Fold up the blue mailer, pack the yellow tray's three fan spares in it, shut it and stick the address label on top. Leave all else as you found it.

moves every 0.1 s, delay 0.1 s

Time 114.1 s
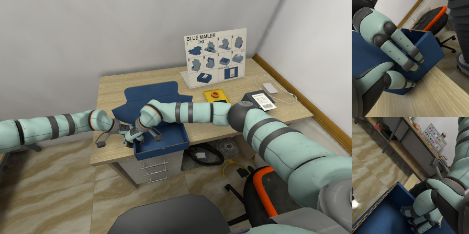C553 R459636319500600500403500476025t512521605i518558606m504558605e551578315 L451646331501600500404501472004t513457604i518440605m503439604e392562279 E488547

Lt502482492m500504500
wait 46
R501498499
R501491499t500495500i500505500m500505500 L501505499t504475486i499514496m500507498
R500482500t500489500i500511500m500511500 L501504499t504474485i499515496
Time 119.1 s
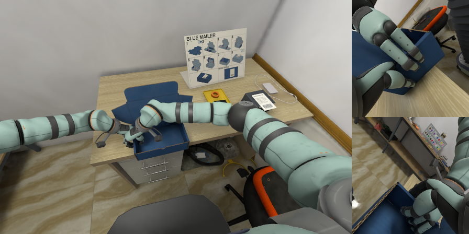C553 R459634319500600500403500476027t512520605i518559606m504559605e552577315 L451646331501600500404501472004t513457603i518440605m503439604e392562279 E488547

R500469500t500484500i500516500m500516500 Lt504473485
R504461501500501500500t500486500i500513500m500514500e506476511
R521469504498503498500
R539482508497506497500 L500504500
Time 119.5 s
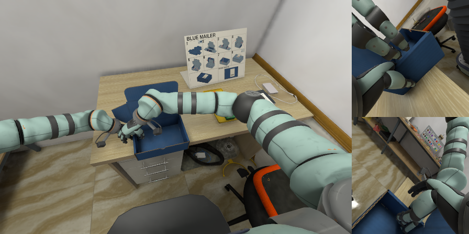C553 R463621320501600499402501478058t512504605i518575606m504576606e556569319 L452646331501600500404501472004t513456603i517440605m503439604e393562279 E488547

R549489512499508498500 L497504505
R554493514500509499500 L494504512500501501500
R557497517501509500500 L490504518
R559499519503510501500 L488504522500501500500
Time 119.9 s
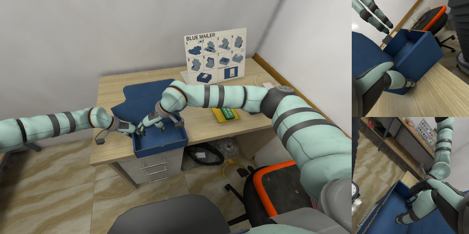C553 R485617326502600499400502491061t512502605i518576606m504577606e577566316 L449646336500600500404500473003t513456603i517440605m503439604e394563280 E488547

R559500521504512503500 L486504523500502500500t503475485i500517495m501508498
R559501524504514504500 L487504522500502501500
R559502528504515504500e547491472 L488504519
R559503531504516504500e540489472 L490504515500501500500
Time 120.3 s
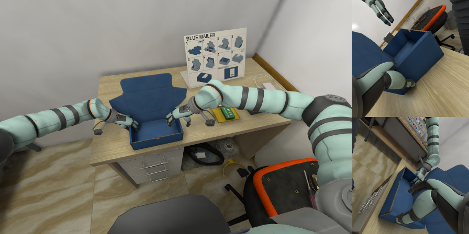C553 R511618337497600506401496512061t512502605i518576606m504577606e601563305 L444646345500600500403500476003t513456603i518440605m504439604e399566283 E488547

R556503534503518505500e532492473 L493504508
R553503537502520505500
R550503541500521504500
R547503544499522502500
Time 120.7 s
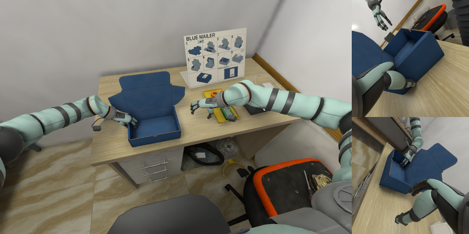C553 R534619354491599510409488540061t512502605i518576606m504577606e612560295 L442646348501600500403501477003t513456603i518440605m504439604e401568284 E488547

R541502547498524501500
R536502548497525500500 L497504500500500501500
R530501549496526499500
R524500549495526498500 L498504499
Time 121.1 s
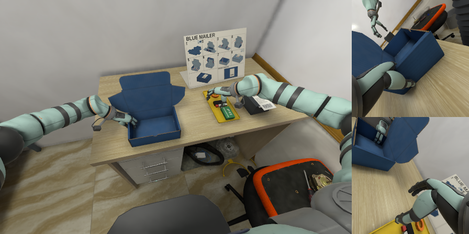C553 R552621374494600507430490571061t512502605i518576606m504577606e610561297 L442646348500600500403500477003t513456603i518440605m504439604e401567284 E488547

R518499547495524496500
R513499541495521496500
R506498526496514497500
R501498511498506498500 Lt503475486
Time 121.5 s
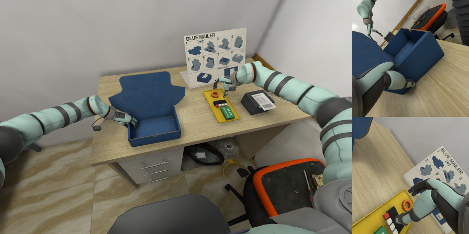C553 R559621391499600500454499589061t512502605i518576606m504577606e600562305 L443646348500600500403500477003t513456603i518440605m504439604e401567284 E488547

R498499503
R498499501
Li499516495
hold
hold
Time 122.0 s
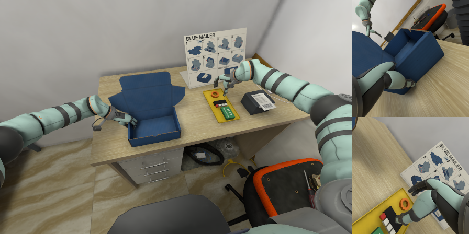C553 R559621392500600500455500589061t512502605i518576606m504577606e599562306 L442646348500600500403500477004t513456603i518440605m504439604e401567284 E488547

hold
R497499499
hold
R497498500
R498498500
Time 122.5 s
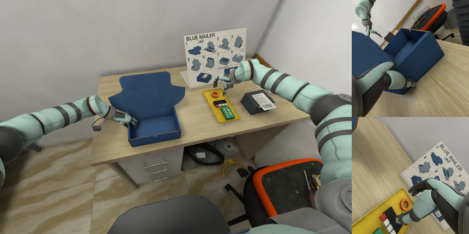C553 R558621392500600500455500589061t512502605i518576606m504577606e599562306 L442646348500600500403500477004t513456603i518440605m504439604e401567284 E488547

hold
hold
B503498501
B513492503
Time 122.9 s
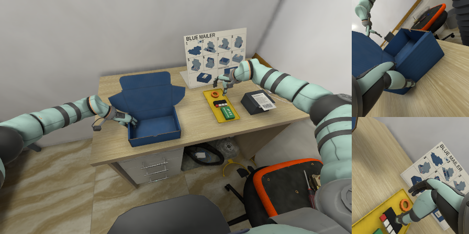C553 R558621392500600500455500589061t512502605i518576606m504577606e599562307 L443646348500600500403500477004t513456603i518440605m504439604e401567285 E488547

B526485506
B535479509
R502505506499501500500 B537478510
B531481508
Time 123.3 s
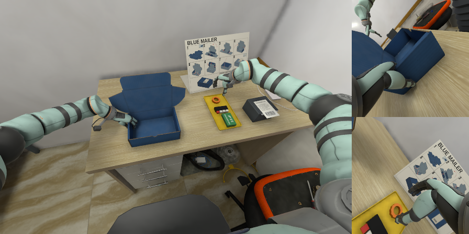C553 R558621392500600500455500589061t512502605i518576606m504577606e599562306 L442646348500600500403500477003t513456603i518440605m504439604e401567284 E488547

Lt504474485 B518489504
hold
hold
R497494495
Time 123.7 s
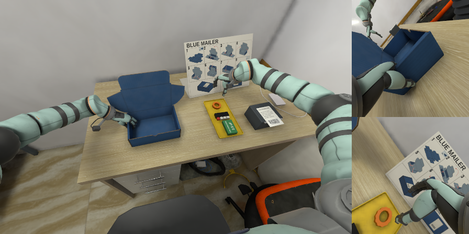C553 R558621391500600500455500590061t512502605i518576606m504577606e599561305 L442646347500600500403500476003t513456603i518440605m504439604e400567283 E488547

hold
hold
hold
hold
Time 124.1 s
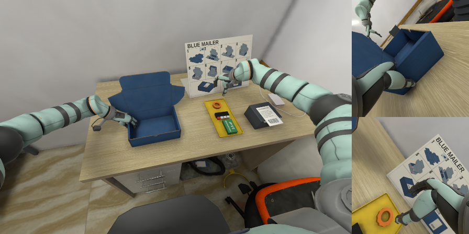C553 R558621392500600500455500590061t512502605i518576606m504577606e599562306 L442646348500600500403500477003t514456603i518440605m504440604e401567284 E488547

hold
R505515497503504498500t500501500i499499500m500497500e499525492 L499499499500500500500
R510530496504508496500t500506500i499493500m500492500e494552483
R506530502502514499500t500510500i500489500m500488500e478559486
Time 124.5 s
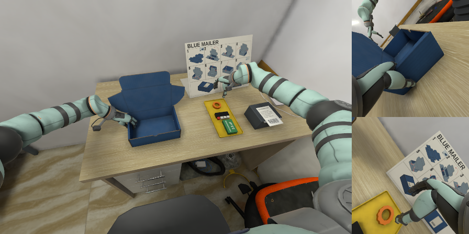C553 R561627391503600503460498592057t512504605i518574606m504574606e599572302 L442646347500600500403500476004t514456603i518440605m504439604e401567283 E488547

R499523507498519502500t500510500i500490500m500488500e463549495
R496515505497514502500t500509500i500489500m500488500e469529500
R497507501499507501500t500510500i500494500m500494500e483513501
Ri500494500m500495500
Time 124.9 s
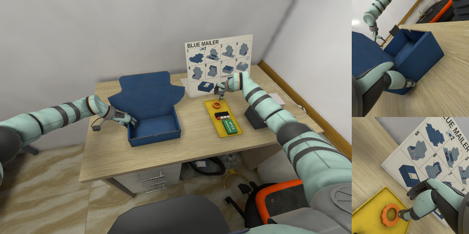C553 R560634393500600500479500598032t512515605i518561606m504560606e588586301 L442646347500600500403500477004t514456603i518440605m504439604e401567283 E488547

Rt501506499i500493499m500496499
Rt500502500i500498500m500498500
Rt500501500
R499501499
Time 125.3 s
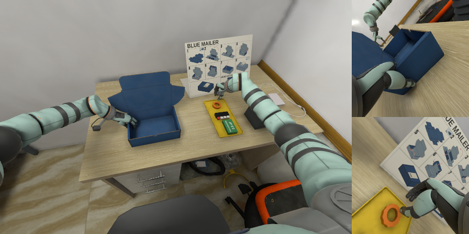C553 R560635394500600500479500598024t513520605i518557606m504557606e588586301 L442646347500600500403500476004t514456603i518440605m504439604e401567283 E488547

R499511498
R500522497
R500522498
R500516499
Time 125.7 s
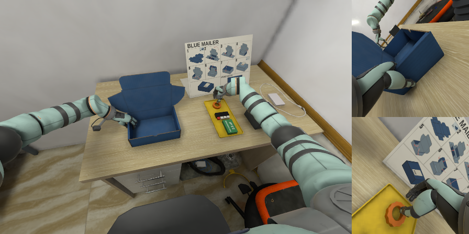C553 R560642393500600500479500598024t513520605i518558606m504557606e585589300 L442646347500600500403500476004t514456603i518440605m504439604e401567283 E488547

R499509498
R500505498
R500502499
Rm499502500
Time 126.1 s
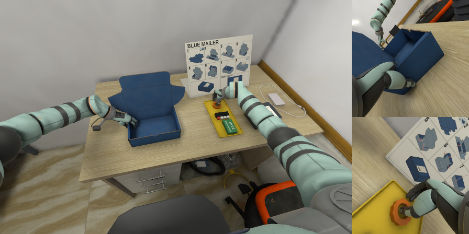C553 R560646393500600501479499598023t513520605i518557606m504556605e583590300 L442646348500600500403500476004t513456603i518440605m504439604e401567284 E488547

Ri500501500
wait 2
Rt500505500i500496500m500498501 L500498499t502483492i499510498m500505499
Rt500506500i500495500m500496501 L500496499t500496499i500503500m500501500
Rt500506500i500494500 L500494499t500501500i500499500m500499500
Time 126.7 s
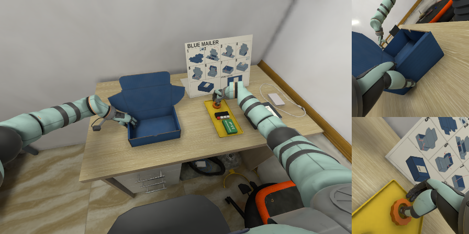C553 R560646393500600501479499598020t513523605i518555606m503555605e583590300 L442646347500600500403500477004t513456603i518440605m504439605e401567284 E488547

Rt500506500i500494500m500495500 L500490499t500501500i500499500m500499500
Rt500506500i500494500m500495500 L500484498t500501500i500498500m500498500
Rt500506500i500494500m500495500 L500477498t500502500i500498500m500497500
Ri500495500m500495500 L500469498t500510499i500493500m500493500
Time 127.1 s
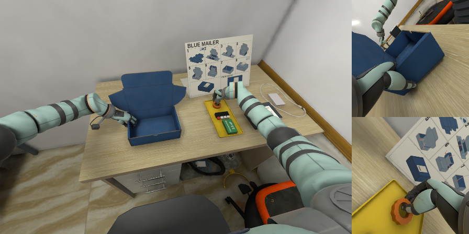C553 R560646393500600500479500598007t513529605i518549606m503549605e583590300 L442641347500600500403500476010t513460604i518438605m504437605e398562283 E488547

Rt500501499i500499499m500494500 L500462499t500523498i500485499m500488500
Rt501511496i500492497m500497498 L500458499t501533497i500478499m500484501
Rt502521492i499487495m501496497 L500459498t500531498i500482499m500485500
Rt503528487i499483492m501494495 L500472498t499517500i500493500m500492500
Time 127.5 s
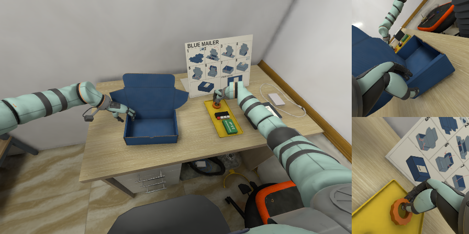C553 R560646393500600500479500598004t513529605i518547606m503546606e583590300 L442625347500600501403500476051t514485603i518419605m504423606e393551282 E488547

Rt503526488 L500487499t499505502i500503501m500498500
Li500506501m500502500
Ri503481492 Lt500498501i500506501m500503500
Li500505500m500504500
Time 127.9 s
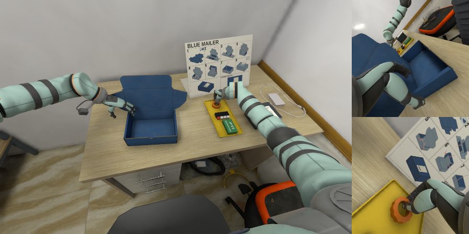C553 R560646393500600500479500598003t513532604i513548606m503546604e583590300 L442620347500600500403500476064t512496605i518419605m504419605e393549282 E488547

Li500505500m500505500
Rt501524489m500493497 Li500504500m500505500
Li500504500m500505500
R500498498 L499498498
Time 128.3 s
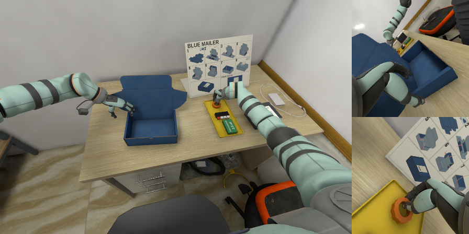C553 R560646393500600500479500598003t513532604i518547606m503547605e583590300 L442620347500600500403500477057t513494605i518425606m504424605e393549282 E488547

L499498496
R501497498
hold
hold
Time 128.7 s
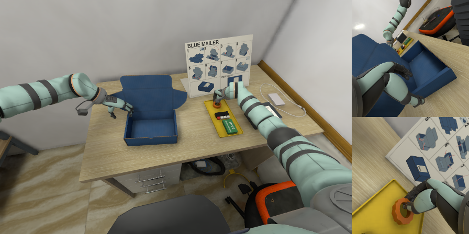C553 R560646393500600500479500598003t512532604i518547606m503547605e584590299 L442620347500600500403500477055t513494605i518427605m504427605e392549281 E488547

R499497499 L499497498500498499500
R499492499 L493492494497490494500
R500486498 L487486488495481488500
R500476498 L483484482494476484500
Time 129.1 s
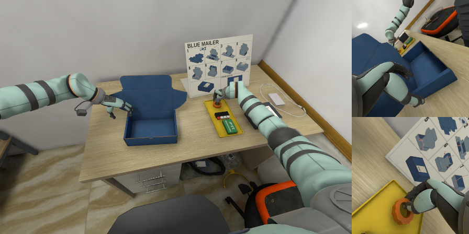C553 R560644393500600500479500598003t512532604i518547606m503547605e585590299 L440618345506600497406505466054t513494605i518427605m504427605e386548276 E488547

R498468496500498499500 L481485477493473483500
R489471482500487498500t504524489 L480489471492471482500
R480479467499475496500 L479493469492470482500
R474481459498468496500 L480495480491469483500
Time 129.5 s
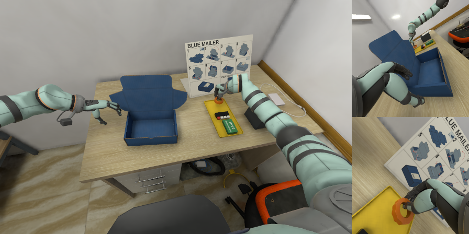C553 R557633388503600501466500594003t512532604i518547606m503547605e593587297 L433612335533594496432521430054t513494605i518427605m504427605e373548257 E488547

R470480456497466496500 L480495496490468484500
R466480456496465497500 L481490514489468484500
R462481457494465498500 L482484527489469484500
R457482458494467499500 L483480533489471484500
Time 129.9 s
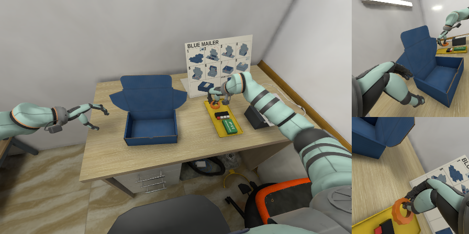C553 R544625370509600500425507566003t512532604i518547606m503547605e599582296 L425609337556583504479519404054t513494605i518427605m504427605e370545253 E488547

R453483459494469499500 L484479534490473484500e508480517
R448486462494471500500 L485478532491474485500e510476519
R444490466494474502500 L487479527492477488500e511476518
R442494470496477503500 L493486516495487493500
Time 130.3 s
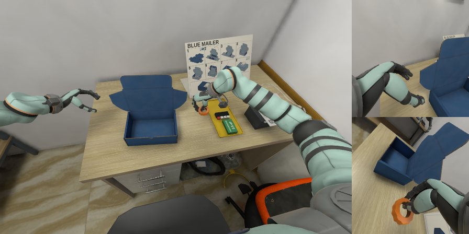C553 R522619352511599497404512526003t512532604i518547606m503547605e593579302 L418600351570569518522504402054t513494605i518427605m504427605e374535259 E488547

R440498474497481504500
R440502479498485504500 L501498500500499500500
R441505483500488504500 L501498499
R444507487501492505500
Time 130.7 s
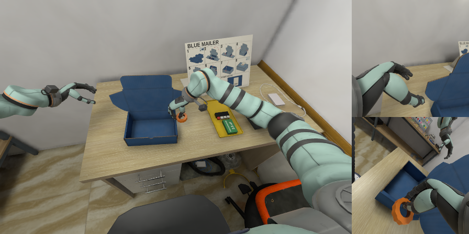C553 R496619343508600496400508499003t512532604i518547606m503547605e575582309 L417598354571567522530500404054t513494605i518427605m504427605e375534260 E488547

R447509490502494505500
R451511492503496505500
R456513493503498504500
R473524493t505524489
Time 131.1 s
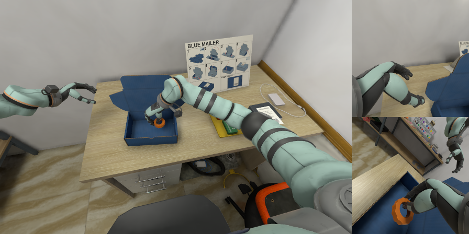C553 R473624339502600499400502491003t512532604i518547606m503547605e558586309 L417598354571567522529500404054t513494605i518427605m504427605e375534260 E488547

R491535493
R500537495
R502532497
R501525498
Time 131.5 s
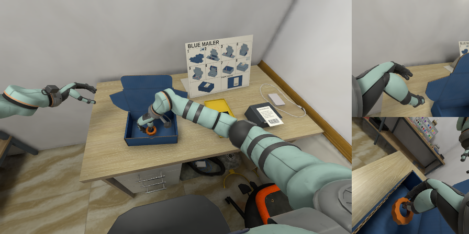C553 R468639337501600499400501490003t513532604i518547606m503547605e554593305 L417598354571567522529500404054t513494605i518427605m504427605e375534260 E488547

R501519499
R501509499
hold
hold
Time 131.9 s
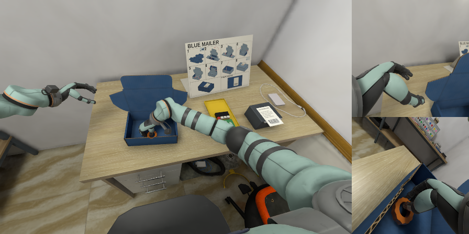C553 R468646336501600500400501491003t513532604i518547606m503547605e553594303 L417598354571567522529500404054t513494605i518427605m504427605e375534260 E488547

R501499500
hold
hold
L502498500
hold
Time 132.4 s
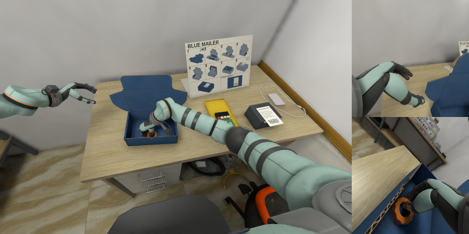C553 R468646337501600500400501491003t513532604i518547606m503547605e552594303 L417598354571567522529500404054t513494605i518427605m504427605e375534260 E488547

hold
L502499499
hold
R501498499500500501500t502512496i499490496m501496498
Rt501500500i500499500m500499500
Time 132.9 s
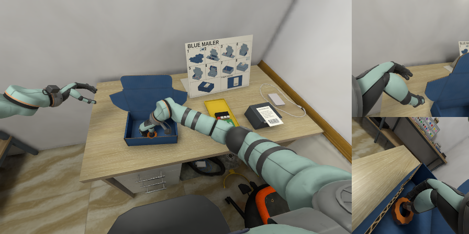C553 R468646337500600500400500491003t513531605i518547606m503547605e553595303 L418598354571567522529500404054t513494605i518427605m504427605e375534260 E488547

Rt500499500i500501500m500501500
Rt500499500i500502500m500502500
Rt500499500i500502500m500503500
Rt500498500i500503500m500503500
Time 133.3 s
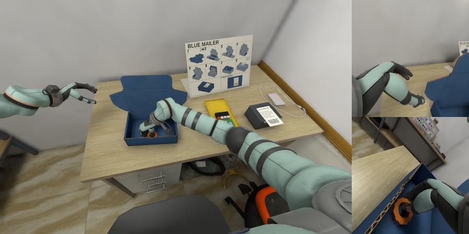C553 R468646336500600500400500491008t513529605i518550606m503549605e553595303 L418598354571567522529500404054t513494605i518427605m504427605e375534260 E488547

Rt500492499i500509499m500508500
Rt500488499i500513499m500513500
Rt500484499i499516499m500516500
Rt500483500i499517500m500518500
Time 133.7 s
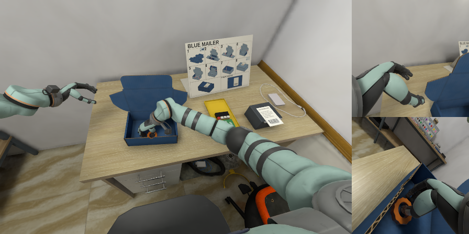C553 R468646336500600500400500491031t513518604i518562605m503561605e553595303 L418598354571567522529500404054t513494605i518427605m504427605e375534260 E488547

Rt500482500i500517500m500518500
Rt500485500i500514500m501514500
hold
hold
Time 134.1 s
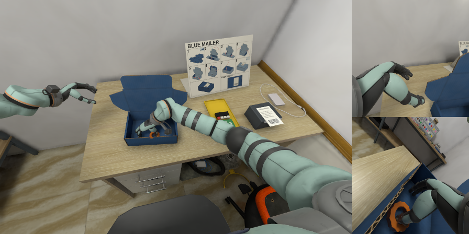C553 R468646336500600500400500491068t513500604i518580605m504580606e553595303 L418598354571567522529500404054t513494605i518427605m504427605e375534260 E488547

hold
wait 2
R501498499
R501496499
R501495499
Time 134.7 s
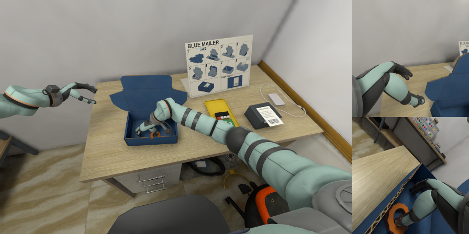C553 R468646336500600500400500491070t513498604i518581605m504581605e553595303 L418598354571567522529500404054t513494605i518427605m504427605e375534260 E488547

R502488500
R502477500
R502463502
R503451505
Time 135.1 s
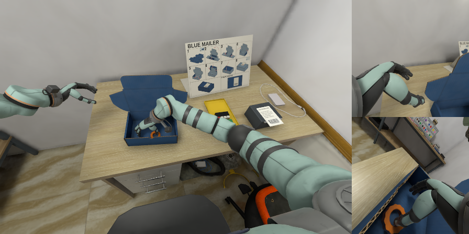C553 R468639337500600500400500491070t513498604i518581605m504581605e555591306 L418598354571567522529500404054t513494605i518427605m504427605e375534260 E488547

R513456506502498501500
R533473506505494502500
R548486506507490503500
R557492506508487504500
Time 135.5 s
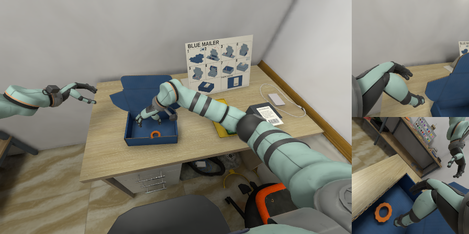C553 R478624340498600506401499485070t513498604i518581605m504581605e568586308 L418598354571566522529500404054t513494605i518427605m504427605e375534260 E488547

R561495506507484504500
R563497506505482504500e544493488
R565500506503482504500
R567505506500483503500
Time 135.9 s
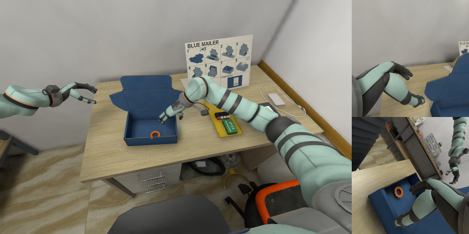C553 R504622343489598514408495461070t513498604i518581605m504581605e588583303 L418598354571567522529500404054t513494605i518427605m504427605e375534260 E488547

R567508507498486501500
R567511507496491500500
R566512507495498498500
R564513507494505496500
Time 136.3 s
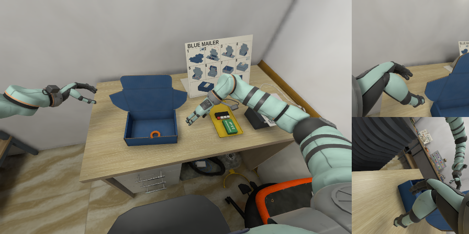C553 R532626346485598508416491446070t513498604i518581605m504581605e601576298 L418598354571567522529500404054t513494605i518427605m504427605e375534260 E488547

R561513507494512495500
R558512508495516494500
R553510508496518493500
R547508507497519493500e511499489 L500498499
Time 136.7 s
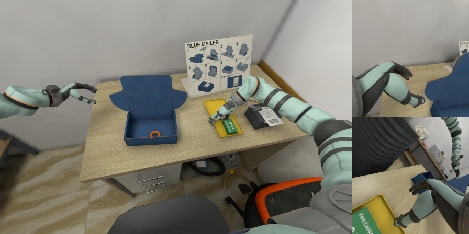C553 R559632350493600502407494464070t513498604i518581605m504581605e608573293 L418598354571567522529500404054t513494605i518427605m504427605e374534260 E488547

R535505505498516494500
R518502502499509496500
R506500500
hold
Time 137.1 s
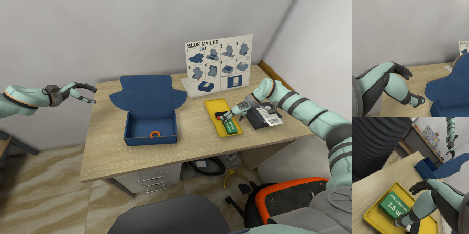C553 R571634352500600499402500482070t513498604i518581605m504581605e610573290 L417597354571567522529500404054t513494605i518427605m504427605e374534260 E488547

hold
hold
R500498499
R500500499t500504500i500498500m500498500
R499510497t500506500i500495500m500495500
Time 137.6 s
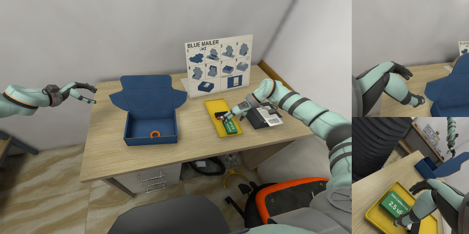C553 R572634352500600500402500482070t513498604i518581605m504581605e610573291 L418597354571567522529500404054t513494605i518427605m504427605e375534260 E488547

R499521496t500506500
R499521497t500506500i500495500m500495500
R499517498t500506500i500495500m500495500
R500511498t500506500i500495500m500495500
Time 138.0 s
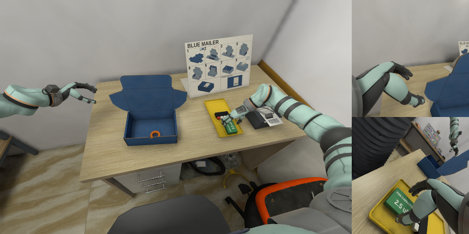C553 R571643351500600499402500482057t513505604i518575605m504575605e608577291 L418597354571567522529500404054t513494605i518427605m504427605e375534260 E488547

R500506499t500505500i500495500m500495500
Rt500505500i500495500m500495500
Rt500505500i500495500m500495500
Rt500502500i500499500m500499500
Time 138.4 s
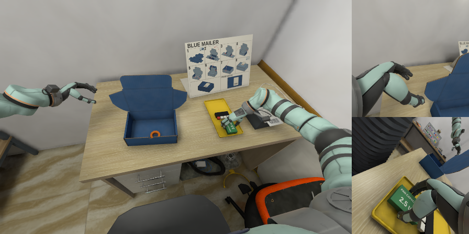C553 R571645351500600500402500482047t513510604i518570605m504570606e607578291 L418597354571567522529500404054t513494605i518427605m504427605e375534260 E488547

Rt500509499i500496499m500498499
Rt501516498i500492499m500496499
Rt501517498i500490499m500495499
Rt501518498i500489499m500493499
hold
R500497499i499488499
